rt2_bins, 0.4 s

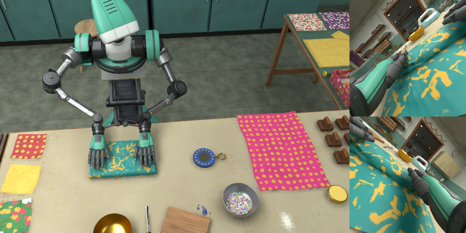R 710 -102 843, 47 0 -89, 89 0 47, 29, tips 55 104 74, 27 144 97, 4 153 102, -18 145 97, -40 123 85. L 715 113 843, 46 0 -89, -89 0 -46, 30, tips 55 -104 74, 27 -144 97, 4 -153 102, -17 -145 97, -40 -122 85. Base. Camera 1688 161 2270, -66 8 -75, 10 100 1

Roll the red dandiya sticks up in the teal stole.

0 134 128 122 128 128 128 177 128 128 128 128 128 128 128 128 128 128 128 128 128 128 128 134 128 122 128 128 128 178 128 128 128 128 128 128 128 128 128 128 128 128 128 128 128 128 128 128
